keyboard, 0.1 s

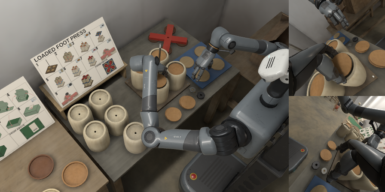R 313 1203 908, 0 100 0, -73 0 -68, 95, tips 17 -9 123, 29 102 125, 6 103 124, -13 40 66. L 72 1218 880, 2 100 1, -80 2 -59, 81, tips 17 2 124, 28 -97 125, 6 -94 125, -13 -42 57. Base. Camera 1399, 0 84 53, 100 0 0

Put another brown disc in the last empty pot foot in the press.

R> x1 L> z3 index 0 -2 0 middle 0 -1 0
